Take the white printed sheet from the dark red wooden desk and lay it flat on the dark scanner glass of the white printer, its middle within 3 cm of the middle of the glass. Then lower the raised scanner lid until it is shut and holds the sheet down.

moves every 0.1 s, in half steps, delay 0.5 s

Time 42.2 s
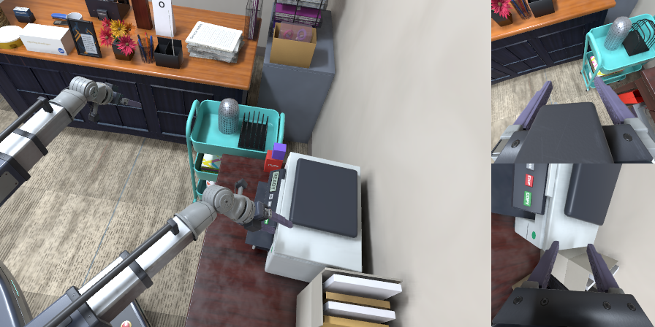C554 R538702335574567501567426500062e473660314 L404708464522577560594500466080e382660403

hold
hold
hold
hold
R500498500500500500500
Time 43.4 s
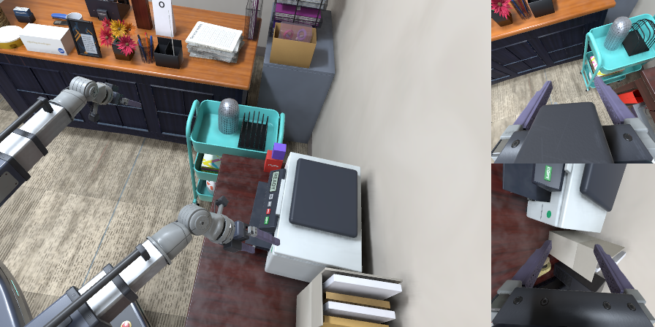C554 R529702325574567500567426500080e466660306 L404708464522577560594500466080e382660403

done
